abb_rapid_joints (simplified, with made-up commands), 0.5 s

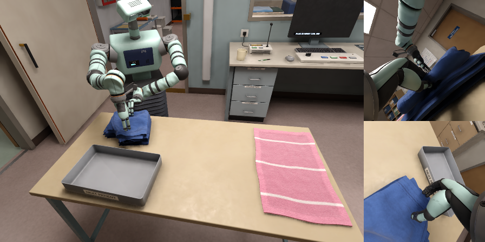R joints 90 26 -31 47 84 -118 71, 690 -137 111, -36 3 -93, 93 -8 -36, 53, tips 12 6 104, 17 72 105, 3 72 105. L joints 88 18 -97 97 9 -108 146, 550 -120 58, 81 -25 -53, -51 15 -85, 2, tips 12 -29 105, 18 -44 106, 3 -44 106. Torso joints 157. Base. Camera 1466 -75 653, -77 20 -60, 28 96 -5
T_ROB_R: MoveAbsJ [90.0,25.9,-31.2,47.3,84.0,-117.8,70.8], v10, fine, tool0;
T_ROB_R: g_MoveTo 53.0;
T_ROB_R: Set_thumb [12.2,6.3,104.1];
T_ROB_R: Set_index [17.2,71.8,105.4];
T_ROB_R: Set_middle [3.4,71.9,104.9];
T_ROB_L: MoveAbsJ [88.0,17.6,-96.6,97.3,8.5,-107.7,145.7], v10, fine, tool0;
T_ROB_L: g_MoveTo 2.0;
T_ROB_L: Set_thumb [12.4,-29.4,105.0];
T_ROB_L: Set_index [18.1,-44.4,106.2];
T_ROB_L: Set_middle [3.2,-43.8,106.5];
Set_torso [157.3];
Set_base [0.0,0.0,0.0];

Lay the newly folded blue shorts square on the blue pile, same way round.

T_ROB_R: MoveAbsJ [98.5,21.7,-32.4,26.1,77.5,-104.7,55.4], v200, fine, tool0;
T_ROB_R: g_MoveTo 53.1;
T_ROB_R: Set_thumb [12.3,6.3,104.2];
T_ROB_R: Set_middle [3.4,71.7,104.8];
T_ROB_L: MoveAbsJ [87.2,17.5,-96.9,97.3,6.6,-109.0,146.5], v10, fine, tool0;
T_ROB_L: g_MoveTo 0.0;
T_ROB_L: Set_thumb [19.4,-73.8,75.2];
T_ROB_L: Set_index [14.1,-13.0,86.6];
T_ROB_L: Set_middle [5.0,-26.7,96.0];
